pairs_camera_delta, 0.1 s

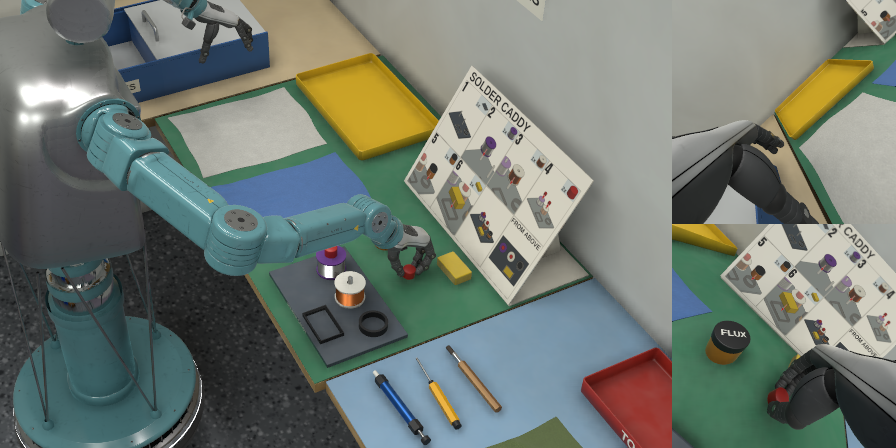R 143 89 2063, 0 74 67, 89 -31 34, 17, tips 16 33 124, 21 65 125, 4 65 125. L -258 -403 2414, 1 74 68, -88 32 -34, 96, tips 15 12 123, 21 -106 124, 4 -106 125. Base. Camera 1475, 0 -74 -67

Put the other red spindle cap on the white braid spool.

R: position x=-3 y=-16 z=-18 grip=-15 thumb thumb_x=+2 thumb_y=+18 thumb_z=-6 index index_x=-1 index_y=-12 index_z=-4 middle middle_x=+0 middle_y=-7 middle_z=-3
